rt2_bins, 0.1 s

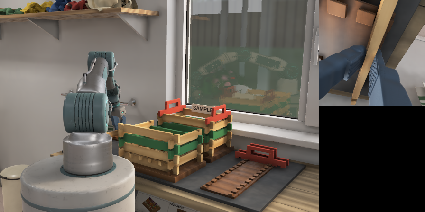R 467 660 41, 23 10 -97, -33 94 2, 11. Base. Camera -356 -987 526, 54 82 -18, 84 -55 1

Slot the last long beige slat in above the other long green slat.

0 128 128 132 128 128 128 255 128 128 128
